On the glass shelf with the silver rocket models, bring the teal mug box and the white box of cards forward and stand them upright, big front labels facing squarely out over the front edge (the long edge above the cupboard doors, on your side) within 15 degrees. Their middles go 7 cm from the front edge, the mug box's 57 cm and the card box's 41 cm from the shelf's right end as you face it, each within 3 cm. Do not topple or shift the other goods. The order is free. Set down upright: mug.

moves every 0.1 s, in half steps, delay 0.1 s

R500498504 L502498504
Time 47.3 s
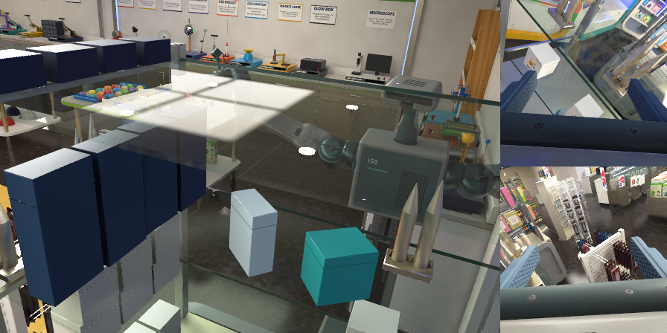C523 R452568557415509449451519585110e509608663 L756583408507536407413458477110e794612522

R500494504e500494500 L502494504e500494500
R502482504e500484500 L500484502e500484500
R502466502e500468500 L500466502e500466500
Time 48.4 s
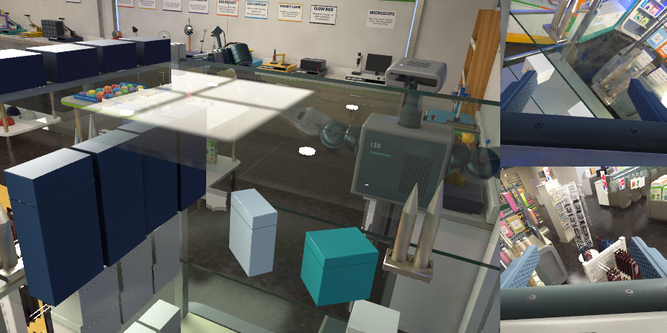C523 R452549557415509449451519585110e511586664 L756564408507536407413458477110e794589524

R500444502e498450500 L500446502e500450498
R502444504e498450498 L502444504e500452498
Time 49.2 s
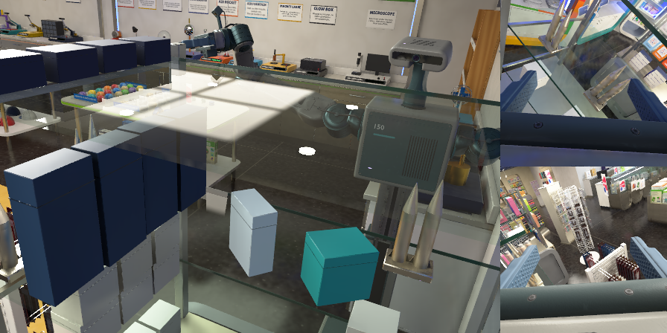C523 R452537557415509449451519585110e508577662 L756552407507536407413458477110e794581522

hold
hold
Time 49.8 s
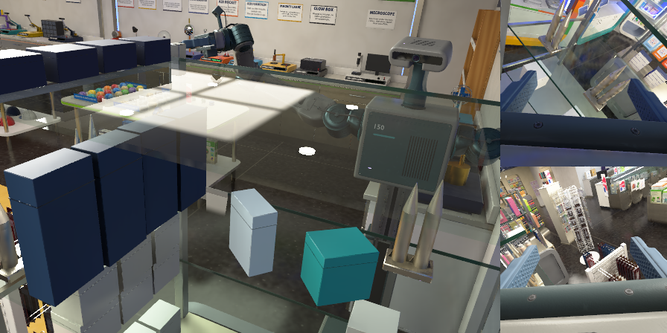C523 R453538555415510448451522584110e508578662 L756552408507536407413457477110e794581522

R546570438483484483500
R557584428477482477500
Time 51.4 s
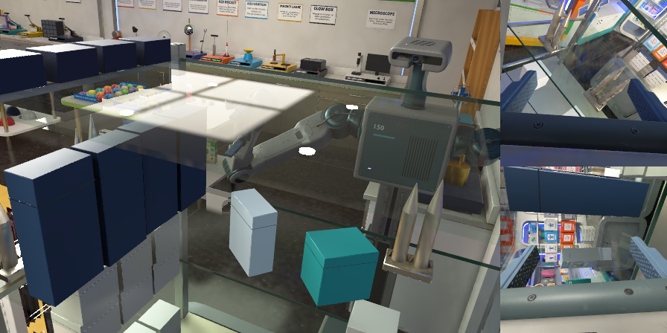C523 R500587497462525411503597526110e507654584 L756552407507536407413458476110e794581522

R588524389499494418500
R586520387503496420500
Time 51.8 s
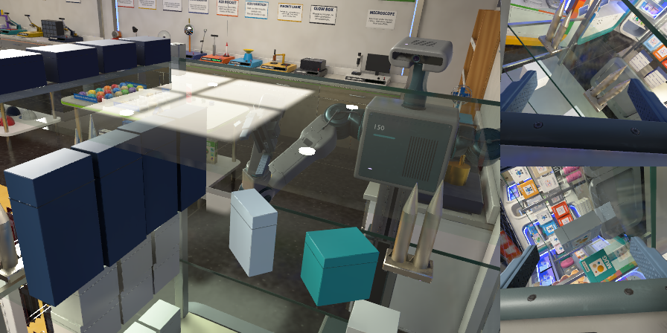C523 R515592477480538410547584525110e525656553 L756552407507536407413458476110e794581522

R580520389516500431500
R576522387520504435500
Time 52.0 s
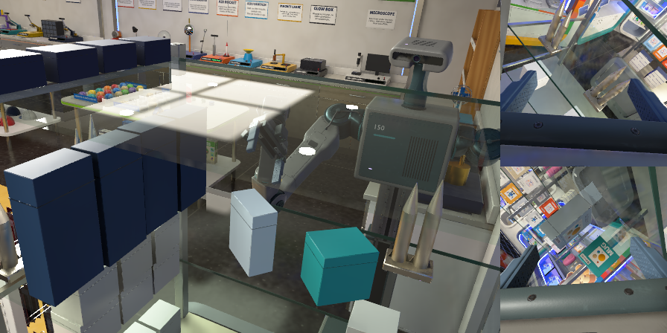C523 R523594465492546412568568529110e534654542 L757552407507536407413458476110e795581522

R572520387522506439500
R568518385526508443500
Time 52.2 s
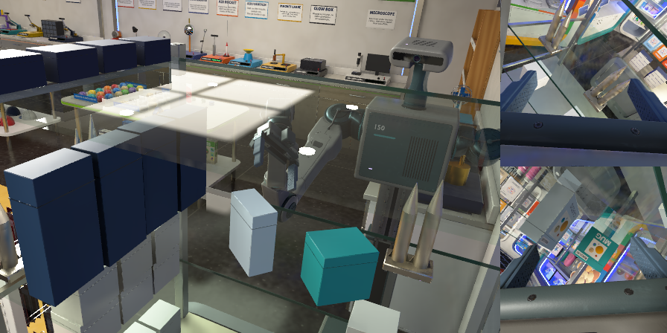C523 R528596457498551414577556531110e542651534 L757552407507536407413458476110e795581522

R564516384528510447500
R558512384530512453500
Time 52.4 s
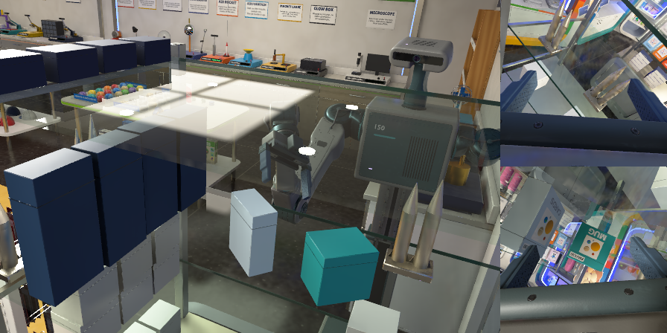C523 R534598447506557418586539533110e549646527 L757552407507536407413458476110e795581522

R548510388530516457500
R536508401529518465500
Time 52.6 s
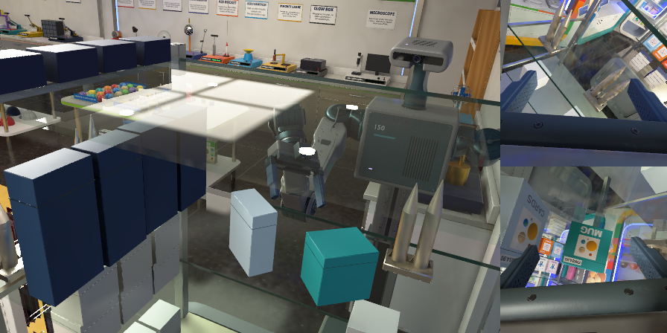C523 R540599433513564425592520533110e554639521 L757552407507536407413458476110e795581522

R525508417527518471500
R514504439521514479500
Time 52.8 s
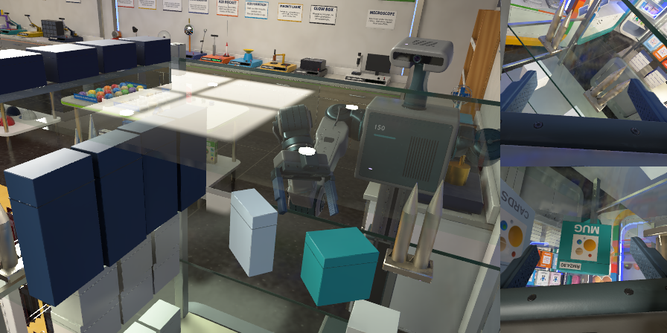C523 R543600425515570430595508529110e557632517 L757552407507536407413458476110e795581522

R504502458515512485500
R497500478
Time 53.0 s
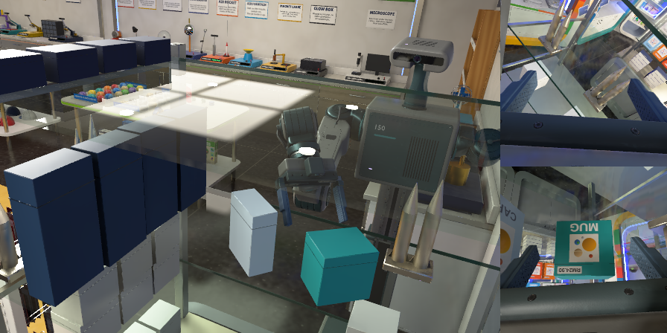C523 R544601420517573433597501526110e558627515 L757552407507536407413457477110e795581522

hold
L498496506
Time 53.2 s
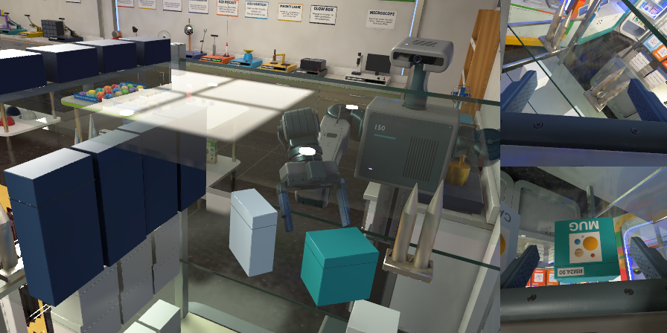C523 R544601419517573434597500524110e558625515 L757552407507536407413458477110e795581522

hold
hold
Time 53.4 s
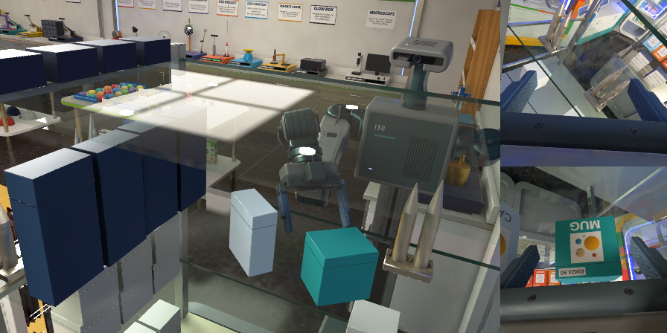C523 R544601419516573434597500524110e558625515 L756552407507536407413458477110e795581522

hold
hold
hold
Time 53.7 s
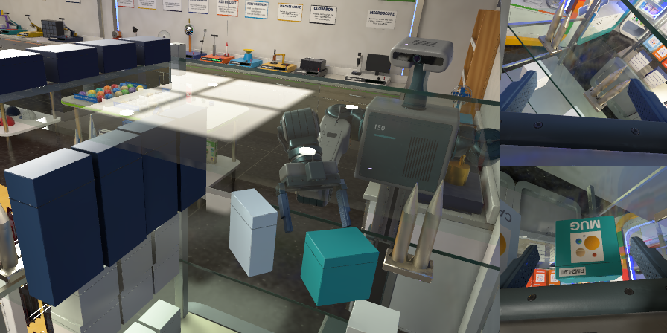C523 R544601419516573434597500524110e558625515 L757552407507536407413457477110e795581522

R496494508
hold
hold
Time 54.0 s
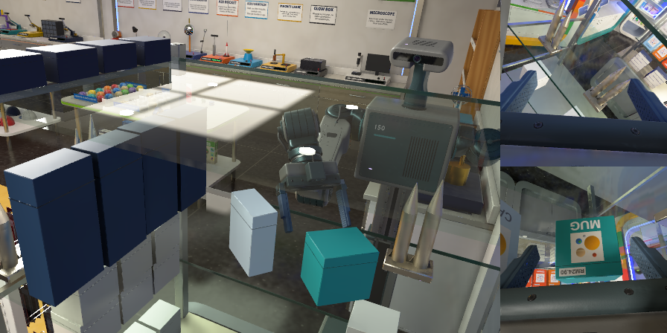C523 R544601419516573434597500524110e558625515 L757552407507536407413458477110e795581522

hold
hold
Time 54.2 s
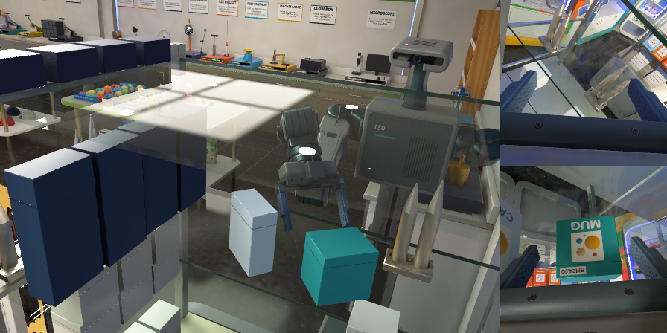C523 R544600420516573434597500524110e558625515 L756552407507536407413458477110e795581522

R504500492
R509502480
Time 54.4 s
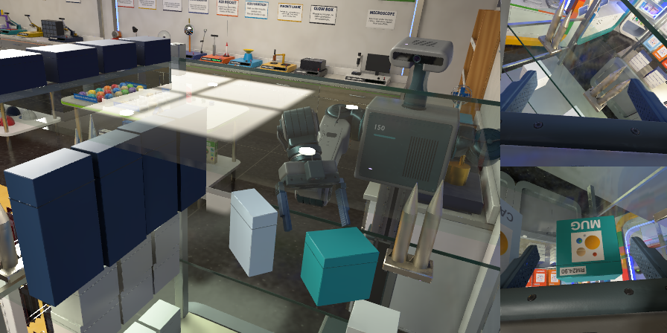C523 R544601419516573434597500524110e558625515 L756552407507536407413458477110e795581522

R517504461
R518506449
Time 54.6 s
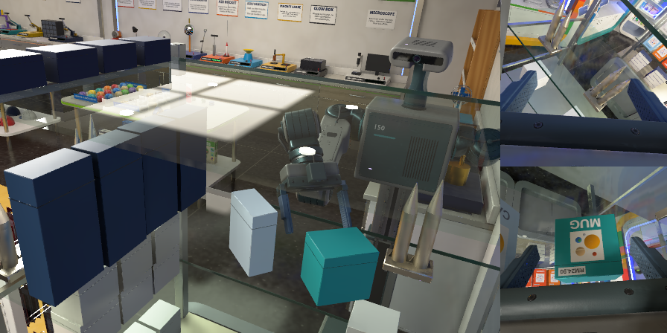C523 R545601416516573434597500524110e559623514 L756552407507536407413458477110e795581522

R518508441
R516510437
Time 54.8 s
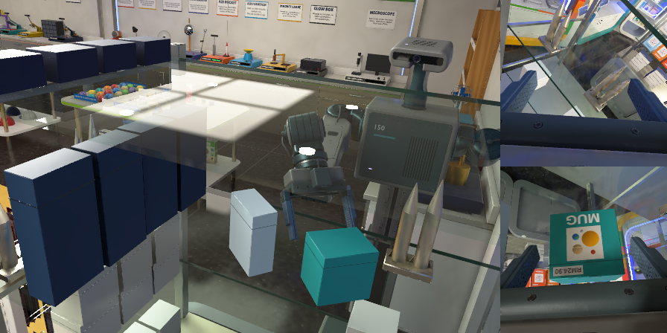C523 R547602409517573434597500524110e561620513 L757552407507536407413458477110e795581522

R516508437
R516508441
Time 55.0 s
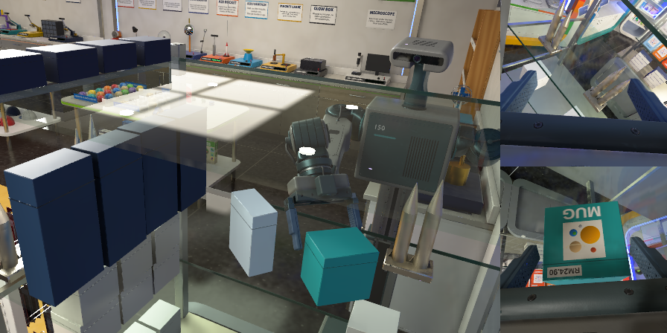C523 R548603403517573434597500524110e562615512 L757552407507536407413457477110e795581522

R512506450
R510506458
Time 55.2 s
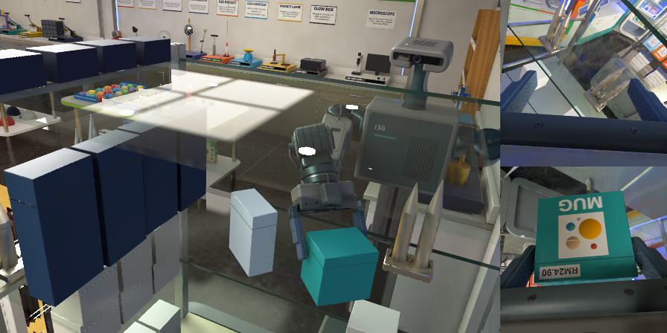C523 R549604400517573434597500524110e563610511 L756552407507536407413458477110e795581522

R509504464
R509502472
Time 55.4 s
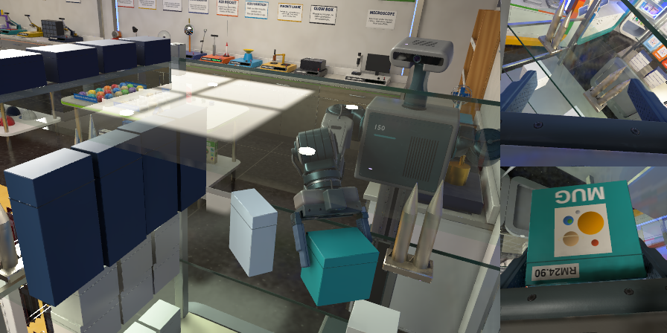C523 R550605396517573434597500524110e564605510 L757552407507536407413458477110e795581522

R505500484
hold
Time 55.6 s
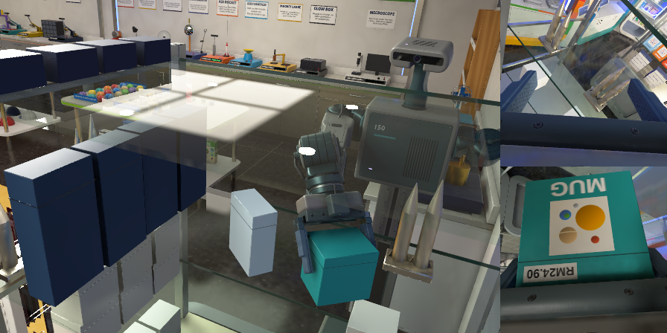C523 R551605393517573434597500524110e564601510 L757552407507536407413458477110e795581522

hold
hold
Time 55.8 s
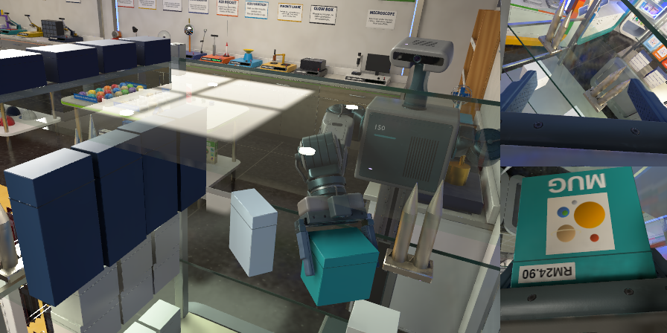C523 R551605393516573434597500524110e564601510 L757552407507536407413457477110e795581522

hold
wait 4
R500498506500500500474
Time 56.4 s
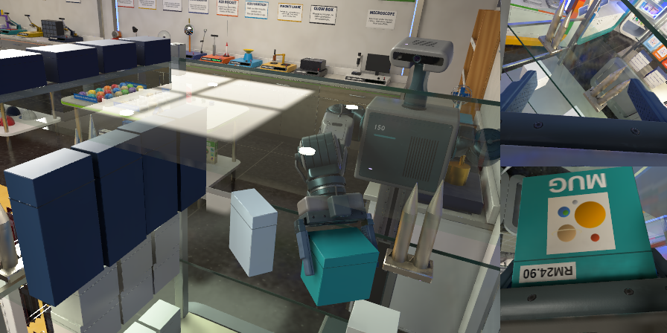C523 R551605393516573434597500524110e564601510 L756552407507536407413457477110e795581522

hold
hold
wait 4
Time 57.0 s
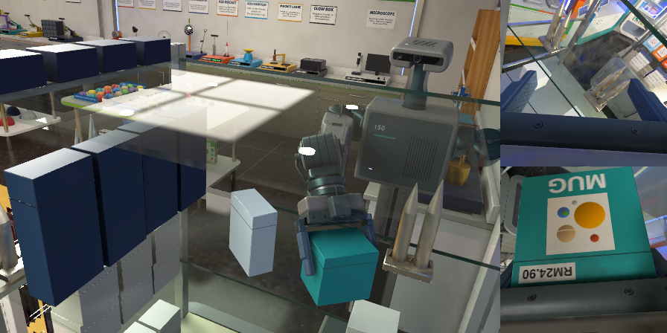C523 R551605393516573434597500524106e564601510 L756552407507536407413458477110e795581522

hold
hold
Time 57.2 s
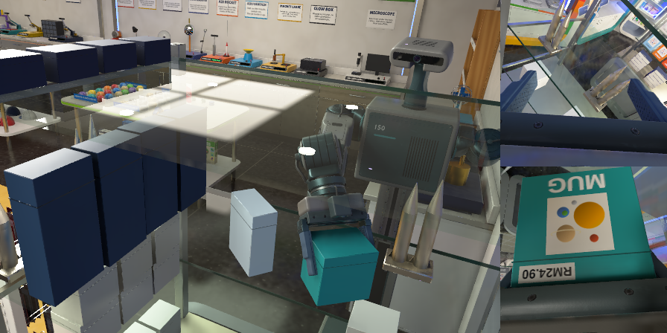C523 R551605393516573434597500524097e564601510 L757552407507536407413458477110e795581522

hold
R498490506
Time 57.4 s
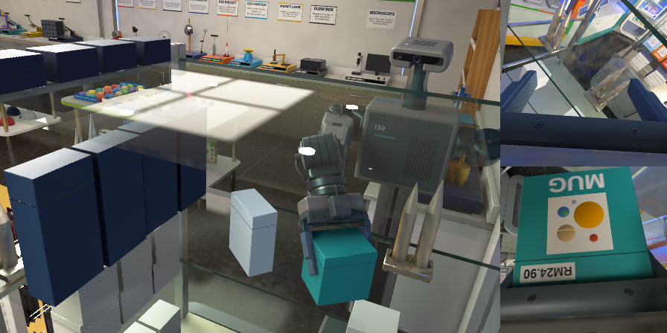C523 R551605393516573434597500524096e564601510 L756552407507536407413458477110e795581522

R498478506
R500472506
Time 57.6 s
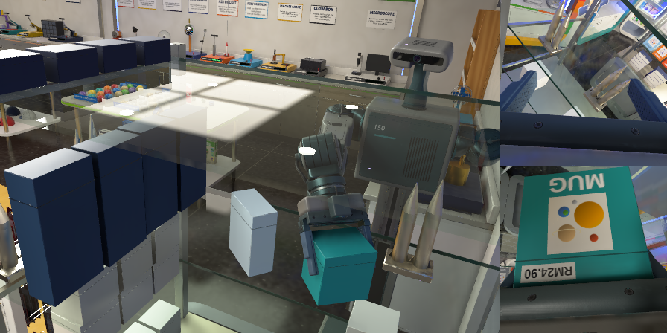C523 R551605393516573434597500524095e564600510 L756552407507536407413458477110e795581522

R500476508
hold
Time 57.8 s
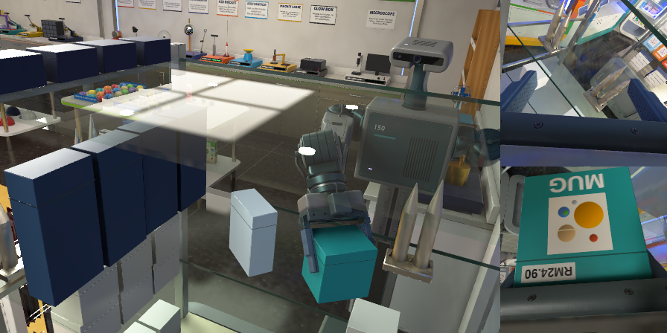C523 R551603393516573434597500524094e564598510 L756552407507536407413458477110e795581522

hold
hold
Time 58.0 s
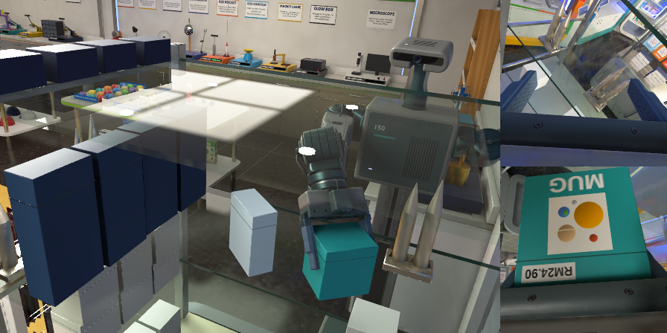C523 R551602393516573434597500524094e564598510 L757552407507536407413458477110e795581522

hold
R495496520500506500500
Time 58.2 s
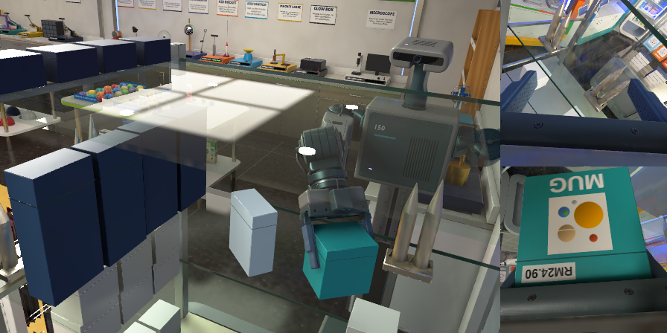C523 R551602393516573434597500524094e564598510 L756552407507536407413458477110e795581522

R491494534500512500500
R490494546500516500500
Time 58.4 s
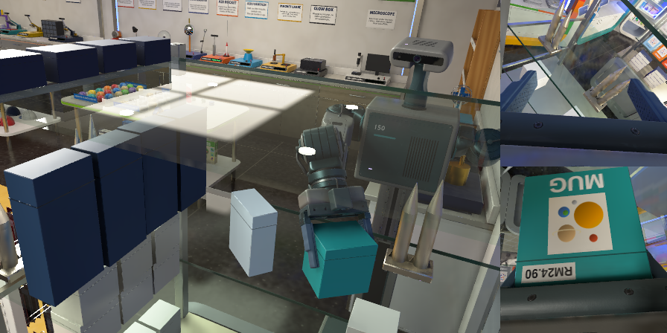C523 R550602395514573434598500521094e564602510 L756552407507536407413458477110e795581522

R492494552500518500500
R498496560500522500500
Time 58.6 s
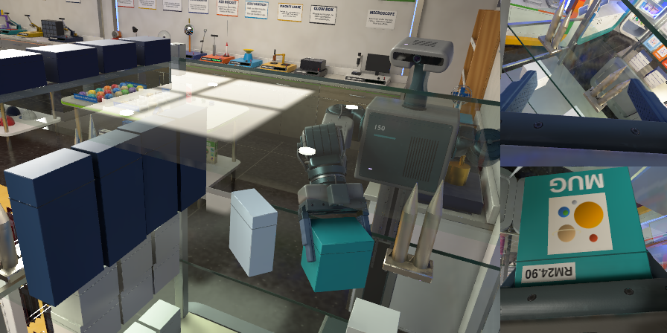C523 R550602399511573433599500516094e565609510 L756552407507536407413458477110e795581522

R506496568500528500500
R517498579500534500500
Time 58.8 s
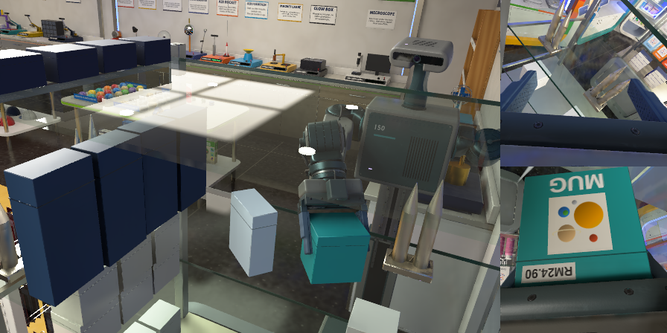C523 R550602404506573432600500509094e567617510 L756552407507536407413458477110e795581522

R523496591500540500500
R528498599500544500500
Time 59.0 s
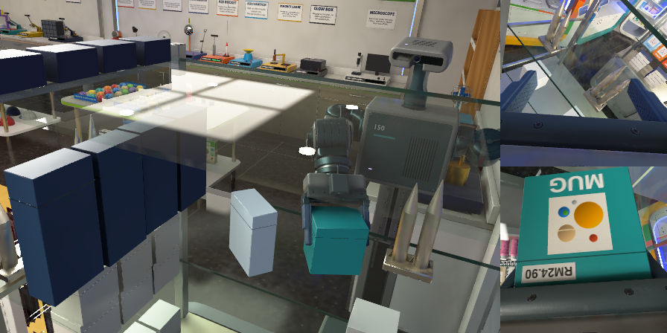C523 R552602413496573432600500495094e571625511 L756552407507536407413458476110e795581522

R530498601500546500500
R527502595500542500500
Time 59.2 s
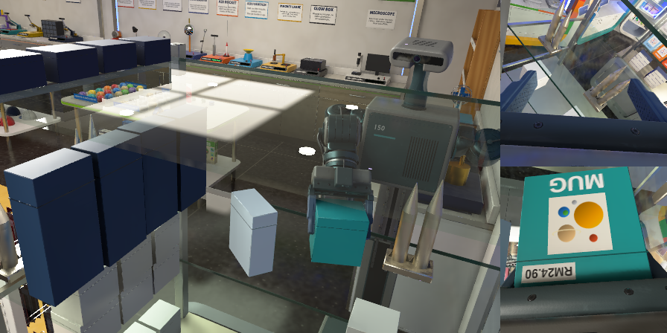C523 R555602421487573433598500481094e577632512 L757552407507536407413458476110e795580522

R523504583500538498500
R516508563502528498500
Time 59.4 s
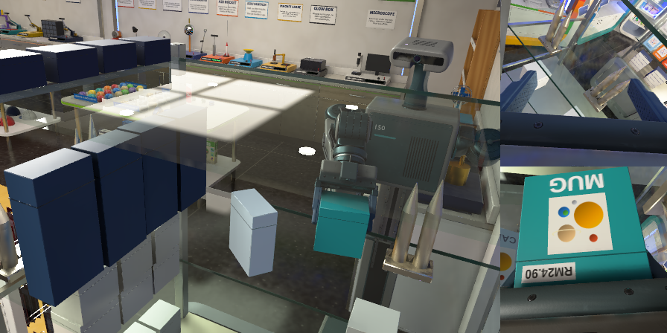C523 R557602428480573434596500471094e583636512 L757552407507536407413457477110e795580522

R510510546502520498500
R505512530502514500500
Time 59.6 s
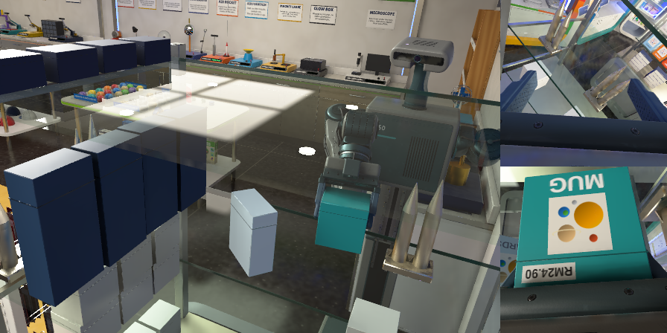C523 R558603431477573436594500466094e587638513 L757552407507536407413457477110e795580522

R503514520
R503508514
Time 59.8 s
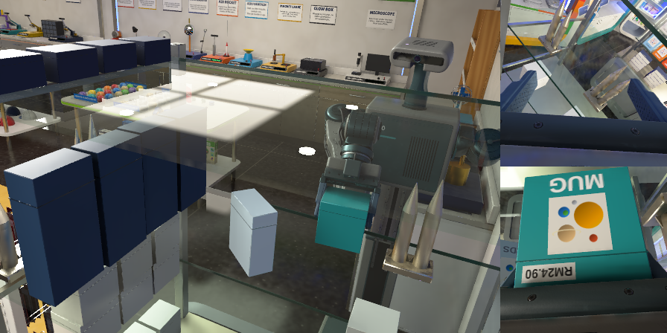C523 R558605432475573437593500464094e589640513 L756552407507536407413458477110e795580522

hold
R500498506
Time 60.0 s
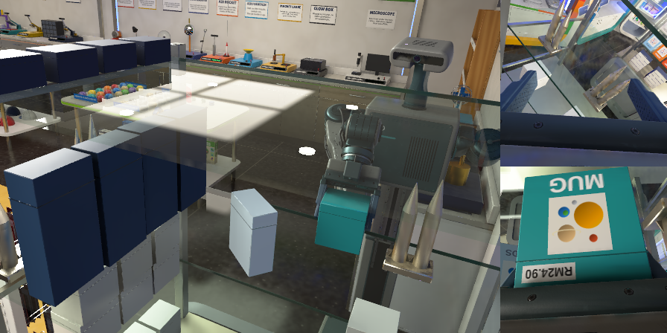C523 R559605432475573437593500464094e590641514 L756552407507536407413458477110e795580522

hold
hold
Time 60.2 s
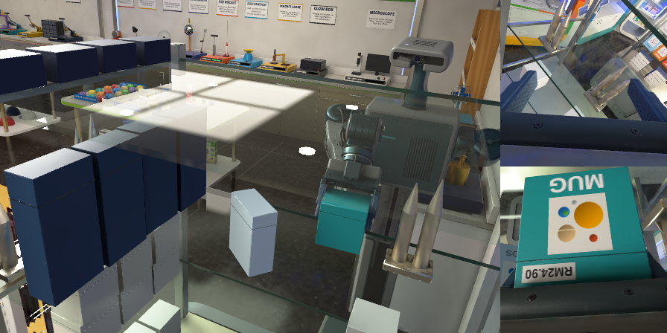C523 R559605432475573437593500464094e590641514 L757552407507536407413458477110e795580522

hold
hold
hold
R498498502
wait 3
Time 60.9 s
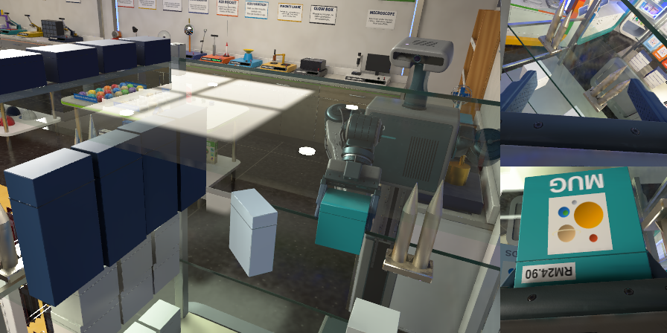C523 R559605432475573437593500464094e589641514 L757552407507536407413457477110e795580522

R498498502500502500516
hold
hold
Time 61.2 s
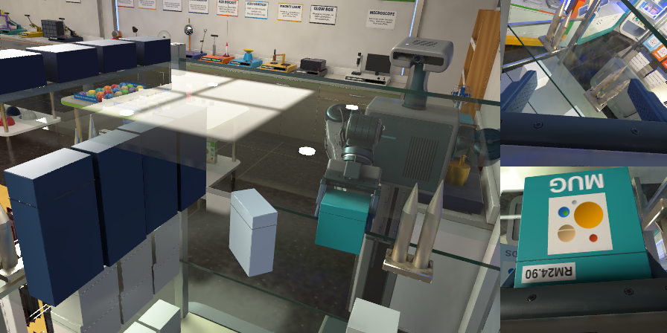C523 R559605432475573437593500463094e590641514 L757552407507536407413457477110e795580522

R498498504
hold
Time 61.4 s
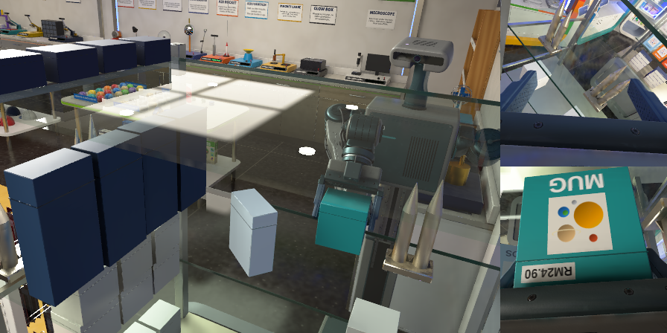C523 R559605432475573437593500463110e590641514 L757552407507536407413457477110e795580522

hold
R496492498498500500500
R494480488
